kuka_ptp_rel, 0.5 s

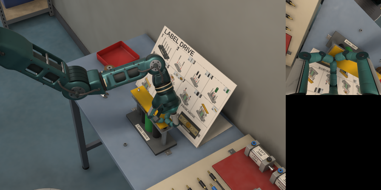R joints 20 34 68 -36 -86 -114, 538 -239 155, 1 0 -100, -2 100 0, 8, tips 0 -10 132, 12 7 137, -12 7 137. Torso joints 839. Base. Camera -37 -922 1263, 39 56 -74, 82 -57 1

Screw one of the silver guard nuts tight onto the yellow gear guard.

PTP_REL {A1 1.76, A2 -5.01, A3 13.32, A4 9.05, A5 7.11, A6 -25.47}
GRIP(2.4)
SET_thumb({thumb_x 0.0, thumb_y 1.0, thumb_z -0.5})
SET_index({index_x -0.3, index_y -0.4, index_z 0.6})
SET_middle({middle_x 0.7, middle_y -0.5, middle_z 0.6})
